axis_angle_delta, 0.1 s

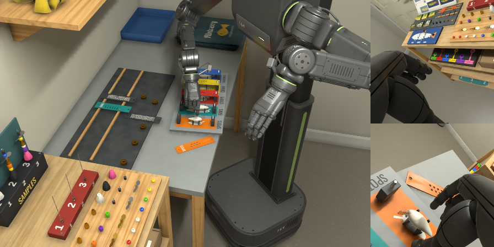R 310 -76 898, -4 -1 -100, 44 90 -3, 32, tips 12 9 105, 13 70 106, 6 37 62, -8 34 55, -18 33 50. L 381 390 1206, 0 0 -100, -99 -17 0, 81, tips 13 10 103, 18 -89 104, 3 -90 105, -11 -90 102, -24 -88 86. Base. Camera 958 1016 1963, -35 -65 -67, -87 49 -2

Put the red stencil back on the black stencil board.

right position: -3.7 -4.9 1.5; rotation: 0.11 -0.24 -0.96 5.7; gripper: 3.2; thumb: 0.0 0.0 0.0; index: 0.0 0.0 0.0; middle: 0.0 0.0 0.0; ring: 0.0 0.0 0.1; little: 0.0 0.0 -0.1
left position: 0.0 0.0 0.0; rotation: 0.89 -0.45 0.07 0.1
base: 0.0 0.0 0.0
